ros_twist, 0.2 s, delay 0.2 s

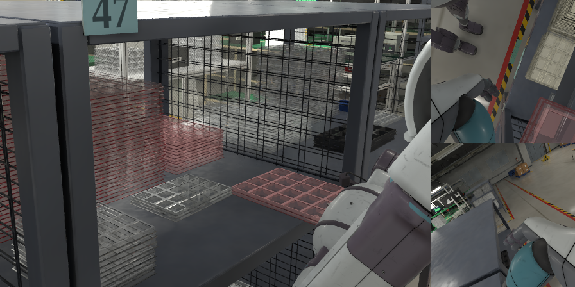R 440 -339 1434, 80 -29 -52, -40 -91 -9, 119, tips 21 -14 152, 30 130 154, 6 130 155. L 434 -220 799, 69 -52 -49, 39 -30 87, 119, tips 21 27 144, 30 -143 145, 6 -143 146. Camera -20 819 1363, 61 -73 -30, -76 -65 2

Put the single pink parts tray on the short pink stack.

right_twist: {linear: {x: 0.000, y: 0.000, z: 0.000}, angular: {x: 0.00, y: 0.00, z: 0.00}}
right_gripper: {position: 0.119}
right_thumb: {thumb_x: 0.000, thumb_y: 0.000, thumb_z: 0.000}
right_index: {index_x: 0.000, index_y: 0.000, index_z: 0.000}
right_middle: {middle_x: 0.000, middle_y: 0.000, middle_z: 0.000}
left_twist: {linear: {x: 0.000, y: 0.000, z: 0.005}, angular: {x: 0.00, y: 0.00, z: 0.00}}
left_gripper: {position: 0.119}
left_thumb: {thumb_x: 0.009, thumb_y: 0.001, thumb_z: -0.002}
left_index: {index_x: 0.000, index_y: 0.000, index_z: 0.000}
left_middle: {middle_x: 0.000, middle_y: 0.000, middle_z: 0.000}
